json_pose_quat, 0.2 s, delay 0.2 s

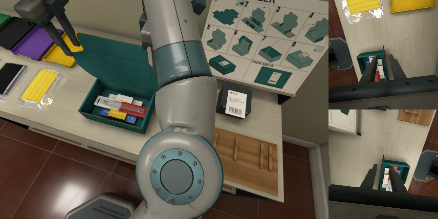R 770 -164 244, -1 0 -100, -100 -2 1, 39. L 763 154 243, -2 0 -100, 100 2 -2, 39. Base. Camera 446 -273 629, 42 12 -90, 29 -96 0
{"right": {"position": [0.770, -0.164, 0.244], "rotation": [0.006, 0.714, -0.700, -0.004], "gripper": 0.039}, "left": {"position": [0.763, 0.154, 0.243], "rotation": [0.006, -0.700, -0.714, 0.006], "gripper": 0.039}, "base": [0.000, 0.000, 0.000]}

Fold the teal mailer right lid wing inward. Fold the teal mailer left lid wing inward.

{"right": {"position": [0.770, -0.165, 0.194], "rotation": [0.008, 0.714, -0.700, -0.006]}, "left": {"position": [0.763, 0.154, 0.193], "rotation": [0.006, -0.702, -0.712, 0.007]}}
